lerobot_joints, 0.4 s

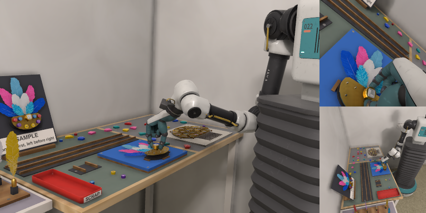R joints -3 8 113 -23 -89 56, 378 -353 55, 0 0 -100, 53 -85 0, 9, tips 12 30 124, 15 64 125, 6 45 70, -10 41 62, -22 41 55. Torso joints 388. Base. Camera 787 662 391, -37 -91 -18, -93 37 4
{"j1.pos": -3.3, "j2.pos": 8.5, "j3.pos": 113.0, "j4.pos": -23.1, "j5.pos": -88.8, "j6.pos": 56.2, "grip.pos": 10, "thumb_x.pos": 12.1, "thumb_y.pos": 30.1, "thumb_z.pos": 124.4, "index_x.pos": 15.3, "index_y.pos": 64.3, "index_z.pos": 125.3, "middle_x.pos": 6.4, "middle_y.pos": 44.6, "middle_z.pos": 69.5, "ring_x.pos": -9.9, "ring_y.pos": 41.4, "ring_z.pos": 61.7, "little_x.pos": -21.7, "little_y.pos": 40.5, "little_z.pos": 55.5, "t1.pos": 388.1, "forward.pos": 0.0, "left.pos": 0.0, "turn_left.pos": 0.0}

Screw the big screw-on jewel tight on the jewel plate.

{"j1.pos": -3.2, "j2.pos": 8.4, "j3.pos": 112.9, "j4.pos": -23.1, "j5.pos": -88.9, "j6.pos": 56.2, "grip.pos": 17, "thumb_x.pos": 10.0, "thumb_y.pos": 26.4, "thumb_z.pos": 124.4, "index_x.pos": 18.9, "index_y.pos": 68.9, "index_z.pos": 125.5, "middle_x.pos": 6.4, "middle_y.pos": 44.6, "middle_z.pos": 69.6, "ring_x.pos": -9.9, "ring_y.pos": 41.4, "ring_z.pos": 61.9, "little_x.pos": -21.1, "little_y.pos": 40.6, "little_z.pos": 54.7, "t1.pos": 388.1, "forward.pos": 0.0, "left.pos": 0.0, "turn_left.pos": 0.0}
